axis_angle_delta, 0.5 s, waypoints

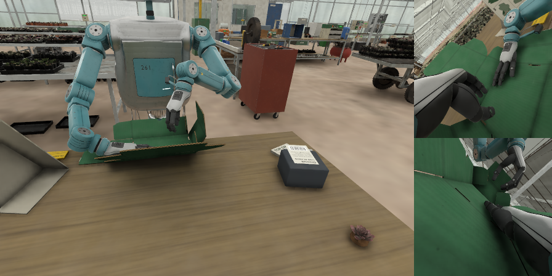R 533 -103 771, 3 38 -93, 5 92 38, 29, tips 55 104 75, 27 143 97, 5 153 102. L 486 49 910, -2 -3 -100, -88 47 1, 36, tips 15 -22 124, 21 -72 125, 4 -73 126. Base. Camera 1249 -22 1287, -84 23 -49, 24 97 3

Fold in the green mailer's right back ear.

right position: -0.3 -0.5 -1.5; rotation: -0.97 0.23 0.02 4.3; gripper: 1.5; thumb: 0.0 0.0 0.0; index: 0.0 -0.7 0.7; middle: 0.0 -2.0 1.7
left position: 0.1 0.0 -7.9; rotation: -0.43 -0.64 -0.64 0.2; gripper: 3.6; thumb: 0.0 0.0 0.0; index: 0.0 0.0 0.0; middle: 0.0 0.0 0.0
base: 0.0 0.0 0.0
